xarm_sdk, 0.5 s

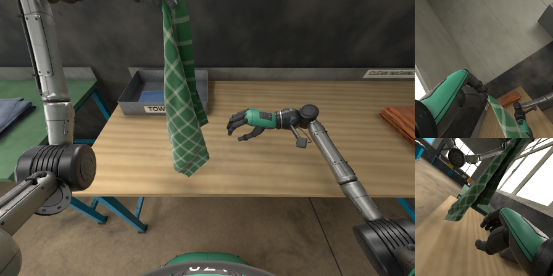R 493 -101 154, 9 57 -82, 14 81 57, 32, tips 15 23 125, 21 70 125, 4 71 125, -12 71 122, -28 73 109. L 463 68 521, 0 -80 -60, -3 60 -80, 0, tips 14 -47 124, 22 -51 126, 6 -49 125, -13 -47 122, -27 -49 109. Base. Head 0 45. Camera 106 0 570, 67 0 -74, 0 -100 0
right.set_servo_cartesian([493.0, -100.8, 154.5, 145.0, -0.1, 170.3])
right.set_gripper_position(284)
right.move_thumb(15.1, 23.2, 124.7)
right.move_index(20.6, 69.9, 125.3)
right.move_middle(3.7, 70.6, 125.2)
right.move_ring(-12.4, 71.3, 121.8)
right.move_little(-27.9, 72.6, 109.4)
left.set_servo_cartesian([463.4, 68.0, 520.6, -126.6, -1.3, -179.2])
left.set_gripper_position(0)
left.move_thumb(14.3, -47.3, 123.5)
left.move_index(22.3, -51.5, 126.1)
left.move_middle(6.0, -48.9, 125.0)
left.move_ring(-12.7, -46.9, 121.8)
left.move_little(-27.2, -48.6, 108.8)
base.move(0.0, 0.0, 0.0)
head.move(0.1, 44.8)

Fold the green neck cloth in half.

right.set_servo_cartesian([487.8, -101.3, 166.1, 141.7, 0.1, 168.0])
right.set_gripper_position(283)
right.move_thumb(15.3, 23.2, 124.8)
right.move_index(20.6, 70.0, 125.3)
right.move_middle(3.7, 70.1, 125.8)
right.move_ring(-12.4, 71.3, 121.9)
right.move_little(-27.8, 72.4, 109.4)
left.set_servo_cartesian([453.6, 68.7, 524.9, -124.9, -1.5, -193.7])
left.move_thumb(20.3, -81.7, 103.0)
left.move_index(18.5, -28.4, 115.1)
left.move_middle(5.1, -39.5, 119.8)
left.move_ring(-12.6, -46.4, 121.8)
left.move_little(-27.9, -49.5, 109.7)
base.move(0.0, -0.3, 0.0)
